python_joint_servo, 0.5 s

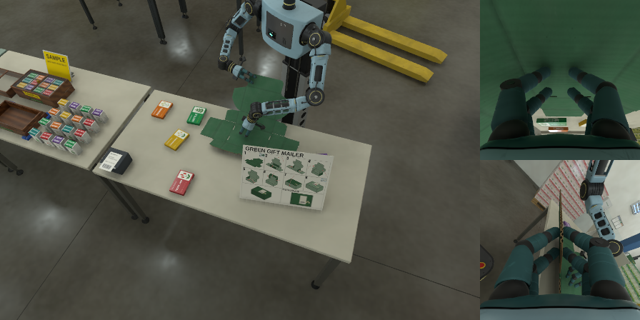R joints -2 45 -33 113 118 -65 -51, 271 -34 987, -26 95 -17, 60 30 74, 0, tips 18 -6 131, 19 10 131, -19 8 131, -19 -8 131. L joints 32 34 -54 86 53 -65 -115, 488 125 824, 16 -30 -94, 89 46 0, 25, tips 18 20 131, 19 -21 131, -19 -20 131, -19 20 131. Torso joints 794. Base. Camera 1201 992 2190, -34 -44 -83, -75 66 -4
right.servo_j([-0.031, 0.794, -0.576, 1.979, 2.052, -1.140, -0.889])
right.gripper.move(0.000)
right.move_thumb(0.018, -0.006, 0.131)
right.move_index(0.019, 0.010, 0.131)
right.move_middle(-0.019, 0.008, 0.131)
right.move_ring(-0.019, -0.008, 0.131)
left.servo_j([0.555, 0.586, -0.943, 1.505, 0.930, -1.135, -2.003])
left.gripper.move(0.025)
left.move_thumb(0.018, 0.020, 0.131)
left.move_index(0.019, -0.021, 0.131)
left.move_middle(-0.019, -0.020, 0.131)
left.move_ring(-0.019, 0.020, 0.131)
torso.move(0.794)
base.move(0.000, 0.000, 0.000)

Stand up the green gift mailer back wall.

right.servo_j([-0.027, 0.793, -0.578, 1.977, 2.053, -1.146, -0.888])
right.gripper.move(0.023)
right.move_thumb(0.018, -0.020, 0.131)
right.move_index(0.019, 0.020, 0.131)
right.move_middle(-0.019, 0.019, 0.131)
right.move_ring(-0.019, -0.019, 0.131)
left.servo_j([0.543, 0.577, -0.947, 1.472, 0.932, -1.102, -2.025])
left.gripper.move(0.027)
left.move_thumb(0.019, 0.020, 0.132)
left.move_index(0.019, -0.024, 0.134)
torso.move(0.793)
